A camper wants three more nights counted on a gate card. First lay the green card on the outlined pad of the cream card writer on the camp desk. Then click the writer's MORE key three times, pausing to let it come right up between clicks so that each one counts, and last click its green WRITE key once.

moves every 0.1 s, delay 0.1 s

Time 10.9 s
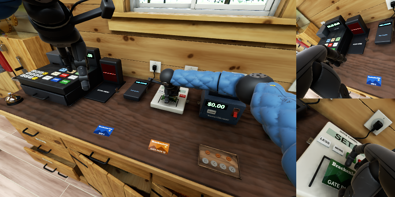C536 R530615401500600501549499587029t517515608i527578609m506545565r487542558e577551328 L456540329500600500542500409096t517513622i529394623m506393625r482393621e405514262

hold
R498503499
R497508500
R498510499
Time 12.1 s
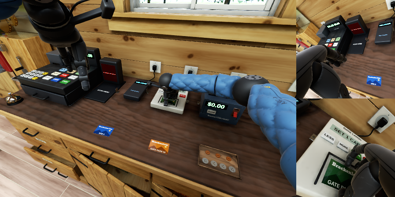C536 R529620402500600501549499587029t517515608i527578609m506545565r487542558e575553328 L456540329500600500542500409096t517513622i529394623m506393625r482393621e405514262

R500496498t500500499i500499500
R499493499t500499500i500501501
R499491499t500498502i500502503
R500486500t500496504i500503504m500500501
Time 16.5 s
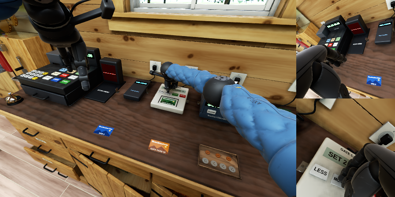C536 R532615423500600500549500587000t523544580i523547624m506544575r487540567e555554330 L456541329500600500542500409096t517513622i529394623m506393625r482393621e405514262

R500490497i500499500
Ri500498500
hold
Ri500499500
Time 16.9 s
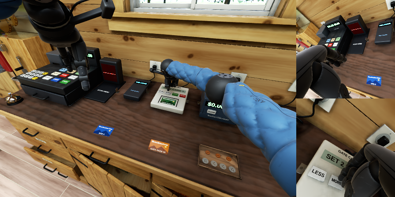C536 R532613423500600500549500587000t523544580i524547624m506544575r487540567e555553330 L457540329500600500542500409096t517513622i529394623m506393625r482393621e405514262

hold
hold
R501497496
hold
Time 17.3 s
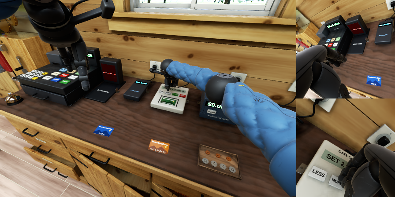C536 R532613423500600500549500587000t523544580i523547624m506544575r487540567e556553330 L457540329500600500542500409096t517513622i529394623m506393625r482393621e405514262

hold
hold
R499501497
R498505497
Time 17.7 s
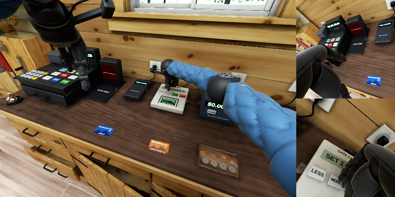C536 R532613423500600500549500587000t523544580i523547624m506544575r487540567e556553330 L457540329500600500542500409096t517513622i529394623m506393625r482393621e405514262

R499509497
R500511497
R500508497
hold
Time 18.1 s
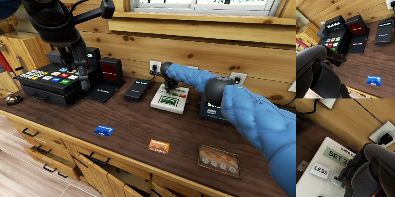C536 R532616423500600501549499587000t523544580i523545623m506544575r487540567e554555330 L457540329500600500542500409096t517513622i529394623m506393625r482393621e405514262

R499500496
R500494496
R500489497
R500487497
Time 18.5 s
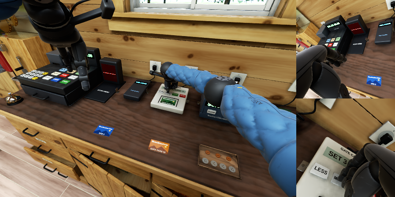C536 R532615422500600500549500587000t523544580i523547624m506544575r487540567e555554330 L456541329500600500542500409096t517513622i529394623m506393625r482393621e405514262

R500490497
hold
hold
R499501497
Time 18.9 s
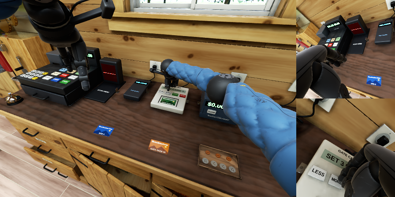C536 R532613422500600500549500587000t523544580i523547624m506544575r487540567e556553330 L457540329500600500542500409096t517513622i529394623m506393625r482393621e405514262

R499505497
R500509497
R500510498
R500507498
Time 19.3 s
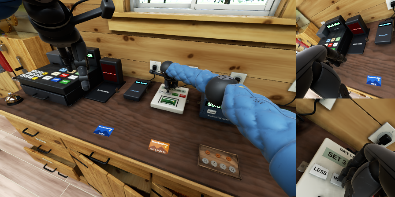C536 R532616422500600500549500587000t523544580i523546623m506544575r487540567e554555330 L457540329500600500542500409096t517513622i529394623m506393625r482393621e405514262

hold
R499499496e497497500
R499493496500500499500
R500489497
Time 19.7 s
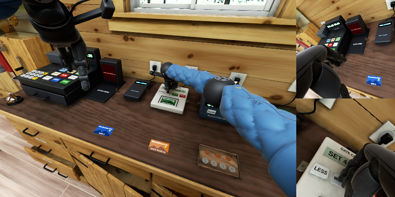C536 R532616423500600501549499587000t523544580i523546623m506544575r487540567e555553330 L456540329500600500542500409096t517513622i529394623m506393625r482393621e405514262

R501488497
R501490497
hold
R499497497
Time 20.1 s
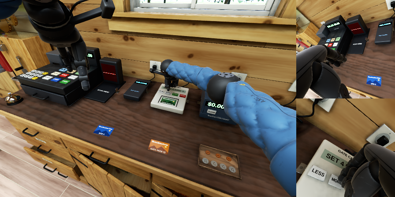C536 R532613422501600501549499587000t523544580i523547624m506544575r487540567e556552330 L457540328500600500542500409096t517513622i529394623m506393625r482393621e405514262

hold
hold
hold
R507496495
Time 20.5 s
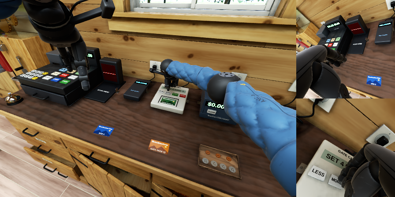C536 R532613422501600501549499587000t523544580i523547624m506544575r487540567e556552330 L457540329500600500542500409096t517513622i529394623m506393625r482393621e405514262

R515495492
R522497490
R523500489
R518504491
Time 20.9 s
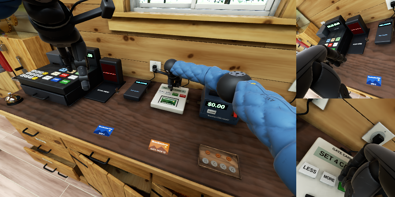C536 R539612420501600501549499587000t523544580i523547624m506544575r487540567e569551329 L457540328500600500542500409096t517513622i529394623m506393625r482393621e405514262

R510507494
R503510497
R500511498500499500500
R499508498
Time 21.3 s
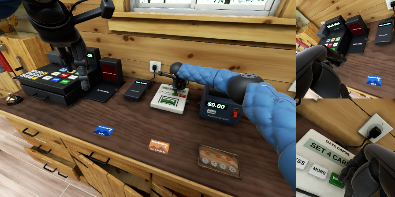C536 R543616418501600501549499587000t523544580i523546624m506544575r487540567e571553329 L456540329500600500542500409096t517513622i529394623m506393625r482393621e405514262

R499505497
R499500497499500500500
R499494497
R499489497
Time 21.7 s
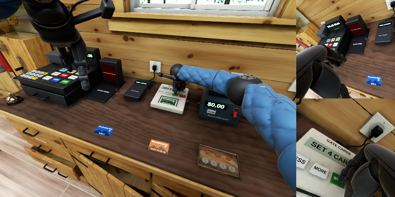C536 R543616419500600501548499588000t523544580i523546623m506544575r487540567e571553329 L456540329500600500542500409096t517513622i529394623m506393625r482393621e405514262

R499487497
R500490498
hold
hold
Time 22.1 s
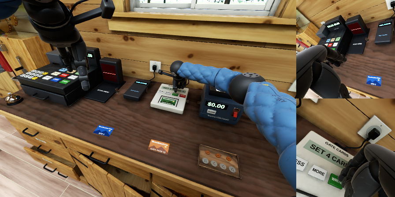C536 R543613418500600501548499588000t523544580i523547624m506544575r487540567e572551329 L456540329500600500542500409096t517513622i529394623m506393625r482393621e405514262

hold
hold
hold
R499498499
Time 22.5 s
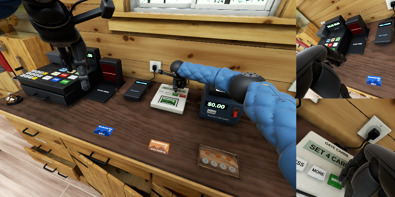C536 R543613418500600501548499588000t523544580i523547624m506544575r487540567e572551329 L456540329500600500542500409096t517513622i529394623m506393625r482393621e405514262

hold
hold
hold
R499487495
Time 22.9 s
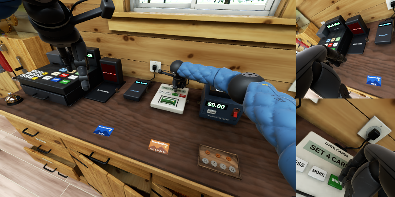C536 R542613419500600501548499588000t523544580i523547624m506544575r487540567e572551329 L456540329500600500542500409096t517513622i529394623m506393625r482393621e405514262

R498475492e506487500
R495467485e511482499
R492465478
R491469475
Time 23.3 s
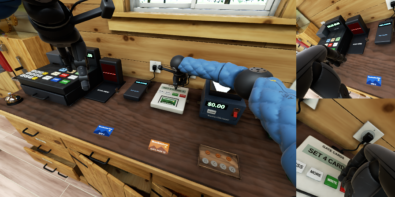C536 R541603414500600501548499588000t523544580i523547624m506544575r487540567e578545328 L456541328500600500542500409096t517513622i529394623m506393625r482393621e404514262

R491476476
R493483480
R494488486
R497493492
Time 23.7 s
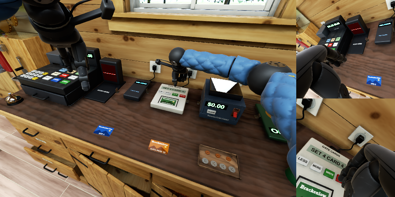C536 R538594406500600501548499588000t523544580i523547624m506544575r487540567e583542327 L456541329500600500542500409096t517513622i529394623m506393625r482393621e404514262

hold
hold
hold
hold
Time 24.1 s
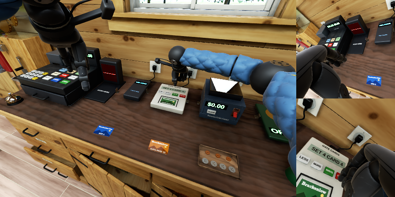C536 R537593405500600501548499588000t523544580i523547624m506544575r487540567e583542327 L456541329500600500542500409096t517513622i529394623m506393625r482393621e404514262

R499499498
hold
hold
hold
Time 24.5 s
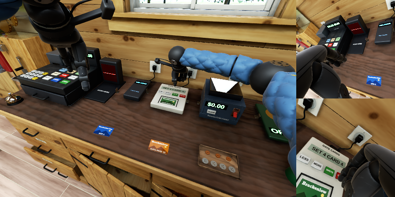C536 R537593405500600501548499588000t523544580i523547624m506544575r487540567e583542327 L456541329500600500542500409096t517513622i529394624m506393625r482393621e404514262

Rt500500502i500503501m500499501
Rt499498517i502517505m500501512r500499505
Rt497481537i503533505m500510532r500501524
Rt494453538i505549499m500538545r499527549
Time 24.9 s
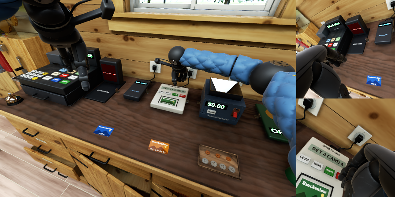C536 R537593405500600501548499588000t523543591i524558627m506544583r487539570e583542327 L456541329500600500542500409096t517513622i529394623m506393625r482393621e404514262

Rt495450523i504537497m500559535r496555548
Rt497462506i503527495m500551516r495563526
Rm500525501
Rt500493498m500509499
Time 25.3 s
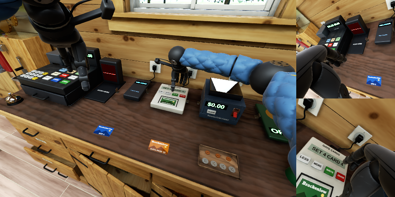C536 R537593405500600501548499588093t517491623i528600625m506602625r483597623e583542327 L456541329500600500542500409096t517513622i529394623m506393625r482393621e404514262

Rr499506498
Rr500502499
Rm500501500
hold
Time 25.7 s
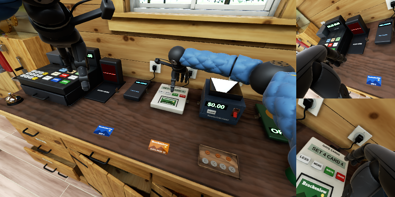C536 R537593405500600501548499588096t517487622i529604624m506606625r482607621e583542327 L456541329500600500542500409096t517513622i529394623m506393625r482393621e404514262

hold
hold
hold
hold
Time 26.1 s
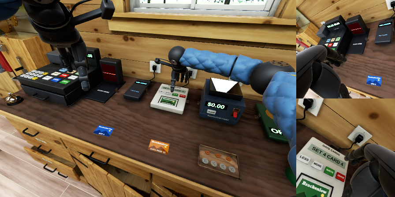C536 R537593405500600501548499588096t517487621i529605624m506607625r482607621e583542327 L456541329500600500542500409096t517513622i529394623m506393625r482393621e404514262

hold
hold
hold
hold
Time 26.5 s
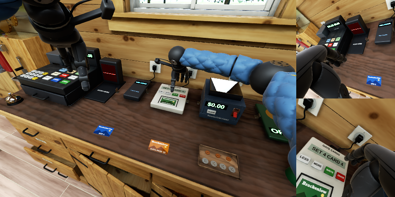C536 R537593405500600501548499588096t517487621i529605624m506607625r482607621e583542327 L456541329500600500542500409096t517513622i529394623m506393625r482393621e404514262

hold
hold
hold
hold
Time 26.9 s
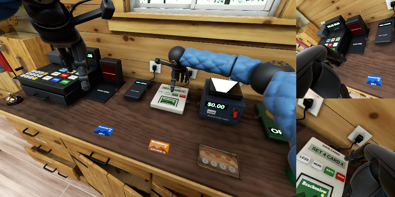C536 R537593405500600501548499588096t517487621i529605624m506607625r482607621e583542327 L456541329500600500542500409096t517513622i529394623m506393625r482393621e404514262

done
